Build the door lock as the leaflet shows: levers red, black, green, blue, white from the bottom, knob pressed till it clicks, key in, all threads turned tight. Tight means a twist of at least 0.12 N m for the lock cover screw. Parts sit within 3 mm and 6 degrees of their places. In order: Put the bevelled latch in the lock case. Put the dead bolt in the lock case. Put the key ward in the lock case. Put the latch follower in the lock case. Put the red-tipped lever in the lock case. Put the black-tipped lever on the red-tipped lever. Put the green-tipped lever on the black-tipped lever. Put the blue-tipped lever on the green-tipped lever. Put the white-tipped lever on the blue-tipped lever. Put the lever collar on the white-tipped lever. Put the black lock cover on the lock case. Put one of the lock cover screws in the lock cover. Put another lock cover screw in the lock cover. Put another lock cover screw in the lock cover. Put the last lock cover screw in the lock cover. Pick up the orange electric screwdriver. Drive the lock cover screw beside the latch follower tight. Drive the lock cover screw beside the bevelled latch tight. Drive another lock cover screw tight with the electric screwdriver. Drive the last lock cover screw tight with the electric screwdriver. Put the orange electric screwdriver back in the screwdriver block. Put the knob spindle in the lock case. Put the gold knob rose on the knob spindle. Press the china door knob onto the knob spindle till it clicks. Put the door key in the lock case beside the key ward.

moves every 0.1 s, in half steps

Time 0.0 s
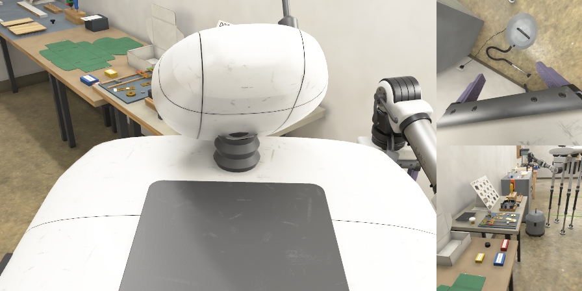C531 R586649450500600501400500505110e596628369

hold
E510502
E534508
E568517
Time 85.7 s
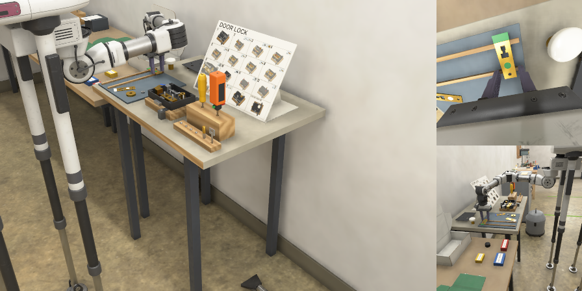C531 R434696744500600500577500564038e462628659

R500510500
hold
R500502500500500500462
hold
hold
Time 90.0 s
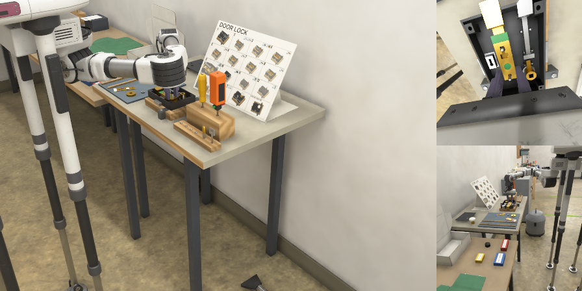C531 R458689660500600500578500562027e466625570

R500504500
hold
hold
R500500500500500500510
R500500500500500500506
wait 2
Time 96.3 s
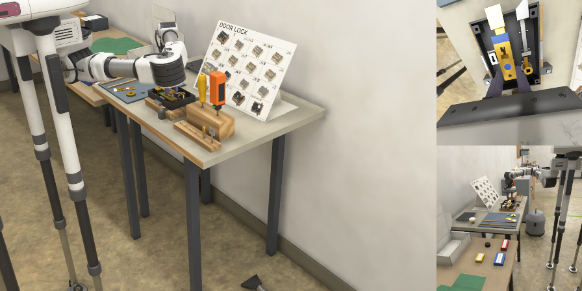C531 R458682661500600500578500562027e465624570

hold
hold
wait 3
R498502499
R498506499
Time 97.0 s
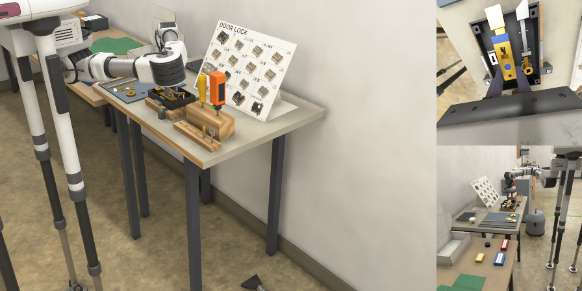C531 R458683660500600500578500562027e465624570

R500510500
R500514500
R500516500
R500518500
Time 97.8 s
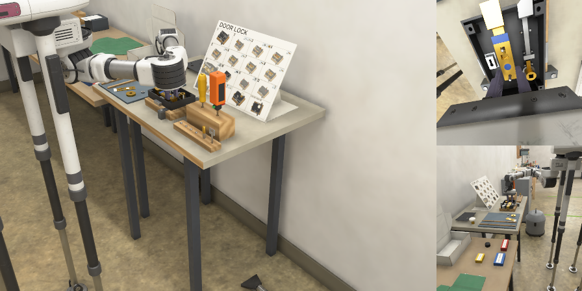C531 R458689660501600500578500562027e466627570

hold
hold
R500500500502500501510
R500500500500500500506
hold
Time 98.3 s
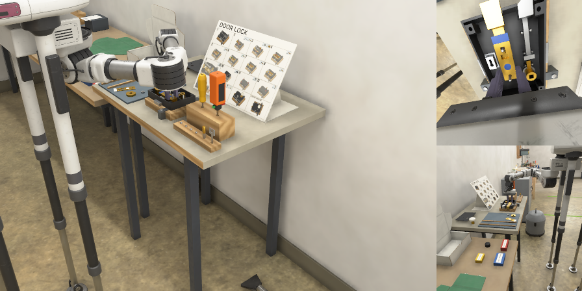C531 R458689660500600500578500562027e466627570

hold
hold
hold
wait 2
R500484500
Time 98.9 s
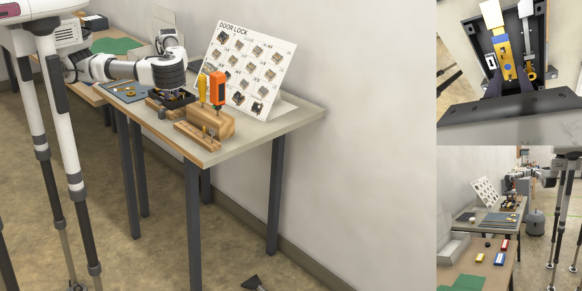C531 R458688660500600500578500562033e466627570

R498466503500498500505
R482448516500486500500
R463442534500472500500
R439462559500456500500
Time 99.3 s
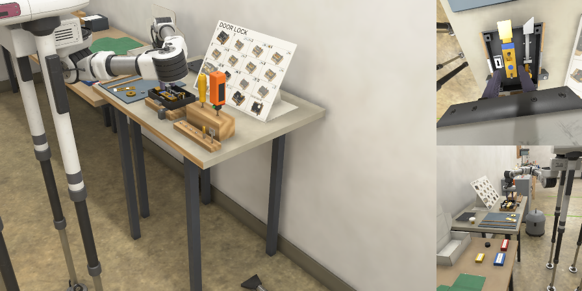C531 R452678665501600500569499572038e467622574

R420492577499444502500
R409512587499436502500
R407516590500434500500
R407516590502434501500
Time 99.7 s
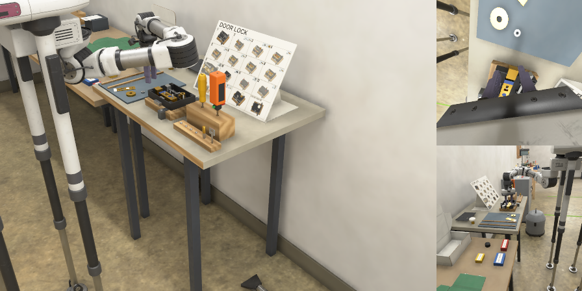C531 R434680684501600500530500596038e474621600

R407518587502434501500
R409522587502436501500
R412526583500440500500
R429540569500450500500
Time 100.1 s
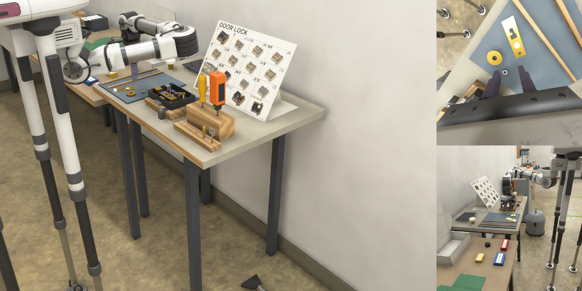C531 R415685701501600499485501599038e473623629

R449550549502462501500
R473548525502478501500
R491534508
R499518502
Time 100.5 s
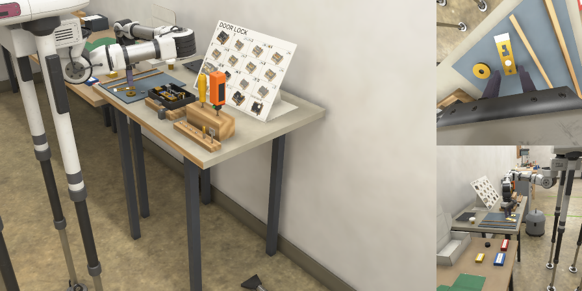C531 R410694706500600500471501596038e471628640

hold
hold
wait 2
R503512500
R502524501e502520501
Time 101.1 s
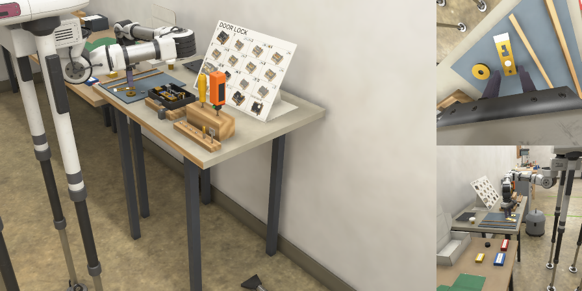C531 R410695706500600500472500596038e471629640

R502524501
R500516500502500501500
R500510500
hold
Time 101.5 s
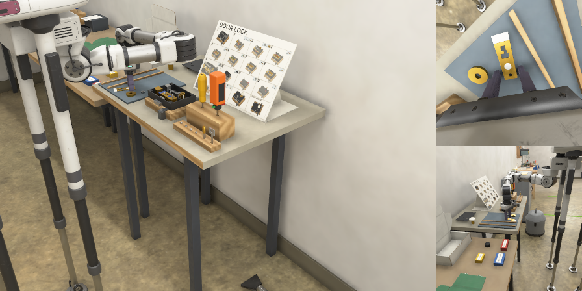C531 R410698706500600500472500596038e471632640

hold
R500500500500500500462
hold
hold
hold
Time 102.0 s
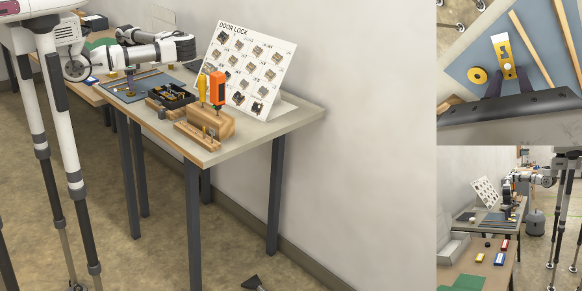C531 R410699706500600500472500596028e471632640

hold
hold
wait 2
R501482498
R505464494500502500500
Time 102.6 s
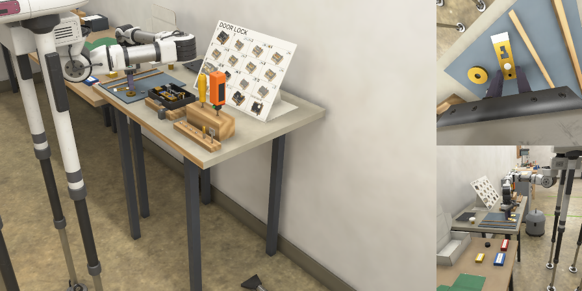C531 R410697706500600500472500596027e471632640

R524446476500520500500
R549440454498538499500
R571446431499552502500
R584458418499558502500
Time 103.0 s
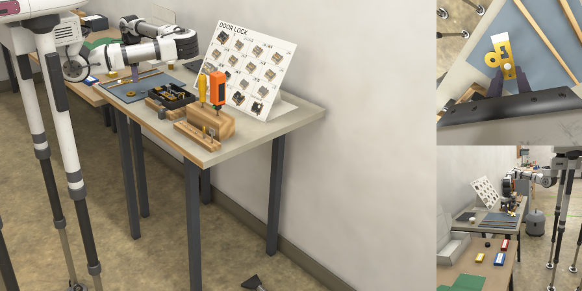C531 R419686698500600501495499600027e474625626

R592466412498562499500
R592468412498564499500e494484361
R590468413498566499500e485490364
R591470413499566502500
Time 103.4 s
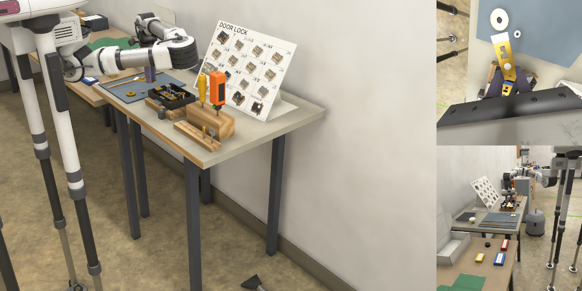C531 R438679679500600500540500592027e474622596

R592474412500564500500
R587484418498560499500
R566510438498546499500
R541534461498530499500
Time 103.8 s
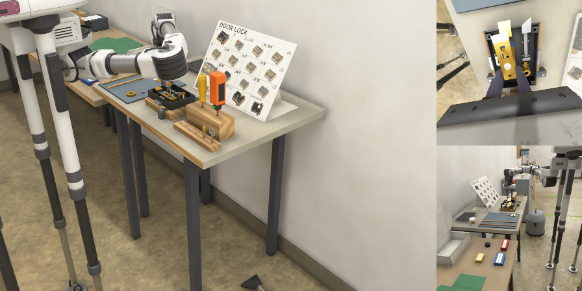C531 R456676663500600500574500567027e466621573

R519540482500514500500
R507528495
R500514500500500500500
hold
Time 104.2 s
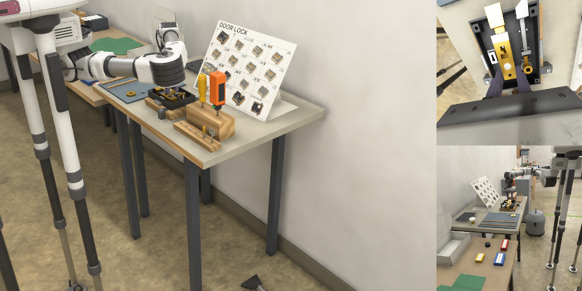C531 R458682660500600500578500562027e465624570

hold
hold
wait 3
R500504500
R500510500
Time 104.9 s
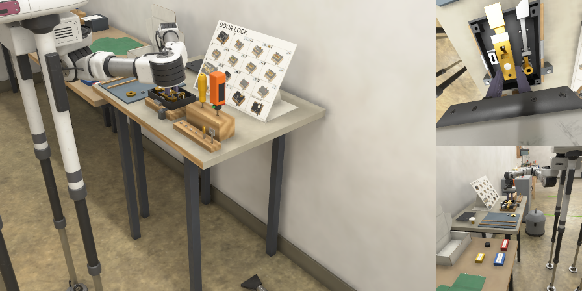C531 R458683660500600500578500563027e465624570

R500520500
R500526500
R500522500
R500512500
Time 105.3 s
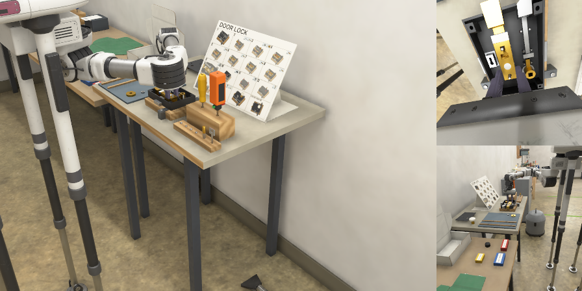C531 R458688660500600500578500563027e466626570

hold
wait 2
R500500500500500500510
R500500500500500500506
hold
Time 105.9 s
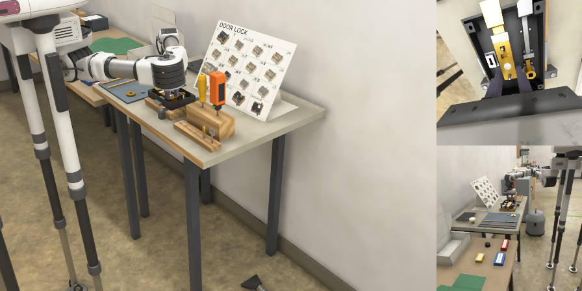C531 R458688660500600500578500563037e466627570

hold
hold
hold
hold
hold
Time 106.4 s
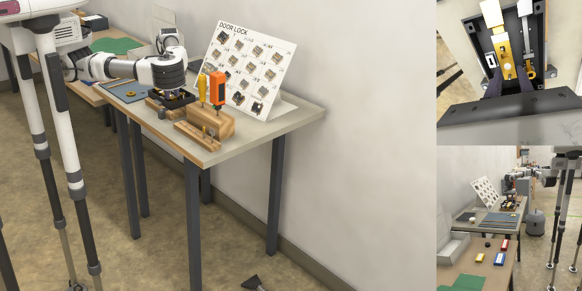C531 R458688660500600500578500563033e466627570

R500482500
R495464503500498500493
R472454529500492500500
R444460558500484500500
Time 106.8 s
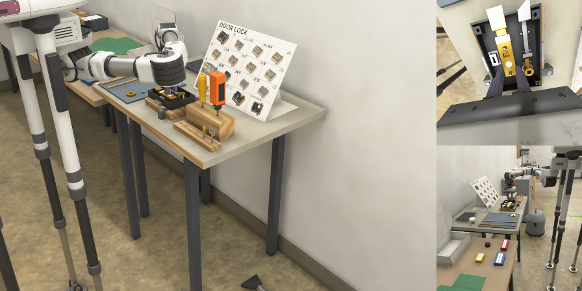C531 R456682662500600500577500564026e466623572

R423482582500478500500
R410504592500476500500
R405518596500476500500
R408522595500476500500e521512648
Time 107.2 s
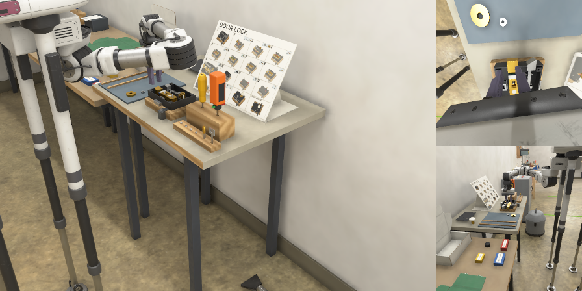C531 R438681681500600500565500576026e474620598

R419538584500478500500e511522633
R435552566502482501500
R463552537502488501500
R486538515
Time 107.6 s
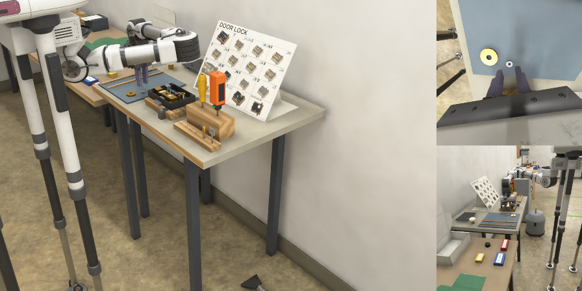C531 R424690695500600500554500584026e475625620

R499520502
hold
hold
hold
hold
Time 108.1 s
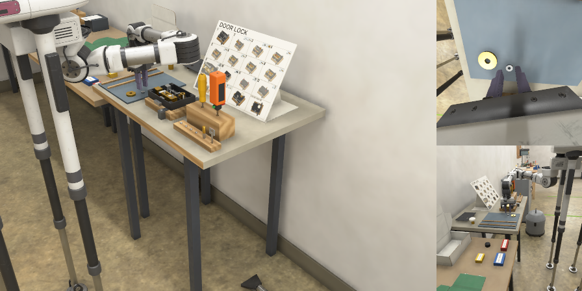C531 R424693695500600500554500584026e475626621

R500514500
R500528500
R500530500
R500522500
